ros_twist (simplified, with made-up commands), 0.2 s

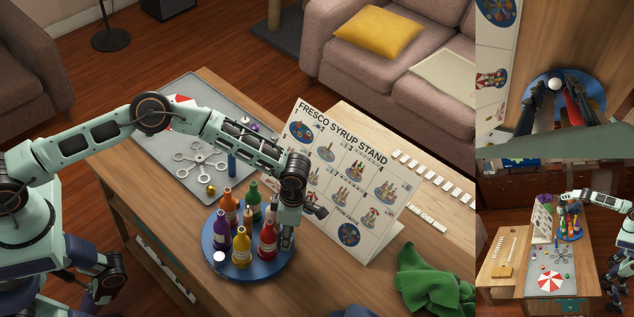R 675 -101 69, 1 -1 -100, -47 -88 1, 50. Base. Camera 376 -715 1184, 16 63 -76, 97 -26 -1

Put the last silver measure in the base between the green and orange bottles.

twist: {linear: {x: -0.001, y: 0.000, z: 0.189}, angular: {x: 0.00, y: 0.00, z: 0.00}}
gripper: {position: 0.050}
cmd_vel: {linear: {x: 0.000, y: 0.000}, angular: {z: 0.00}}
